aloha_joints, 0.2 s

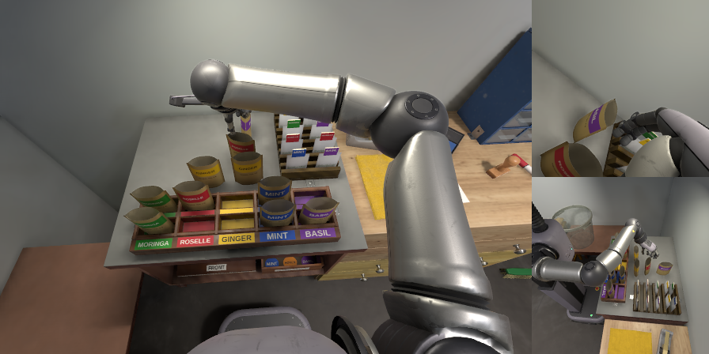R joints 101 17 84 88 -116 -89 91, 559 34 166, -1 -1 -100, 94 -33 -1, 51, tips 13 7 105, 20 71 105, 5 71 105, -8 34 55. Torso joints 789. Base. Head -4 57. Camera 122 -6 588, 54 -4 -84, -7 -100 0
[1.763, 0.288, 1.464, 1.542, -2.028, -1.545, 1.595, 0.63, 0.013, 0.007, 0.105, 0.020, 0.071, 0.105, 0.005, 0.071, 0.105, -0.008, 0.034, 0.055, 0.789, 0.000, 0.000, 0.000, -0.071, 0.994]

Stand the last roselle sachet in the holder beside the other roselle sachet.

[1.749, 0.292, 1.470, 1.530, -2.046, -1.542, 1.602, 0.63, 0.013, 0.007, 0.105, 0.020, 0.071, 0.105, 0.005, 0.071, 0.105, -0.008, 0.034, 0.054, 0.789, 0.000, 0.000, 0.000, -0.070, 0.994]
